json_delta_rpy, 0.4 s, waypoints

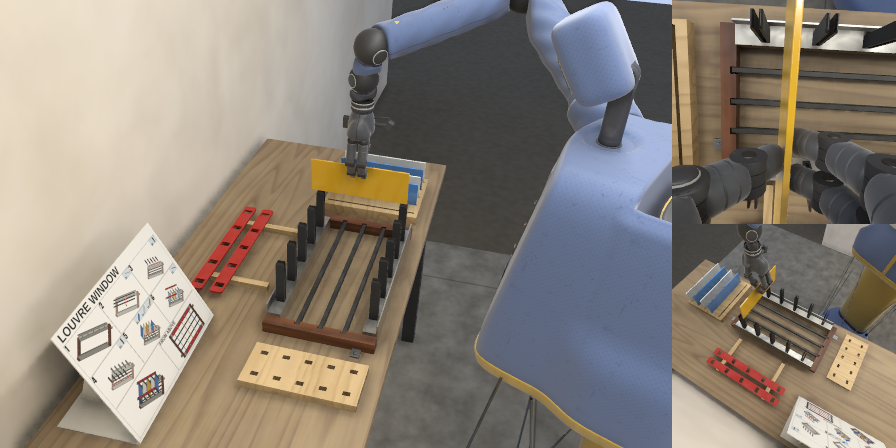R 734 -217 274, 0 -1 -100, -39 92 -1, 0, tips 0 -10 176, 15 11 177, -15 11 178. Base. Camera -242 1155 1213, 51 -66 -55, -78 -62 3

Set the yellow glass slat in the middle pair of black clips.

{"arm": {"position": {"x": -56.0, "y": 124.4, "z": 2.1}, "rotation": {"roll": 0.4, "pitch": 0.3, "yaw": 0.1}, "thumb": {"thumb_x": 0.0, "thumb_y": 29.4, "thumb_z": -17.6}, "index": {"index_x": 0.0, "index_y": -22.8, "index_z": -11.4}, "middle": {"middle_x": 0.0, "middle_y": -24.7, "middle_z": -12.1}}}
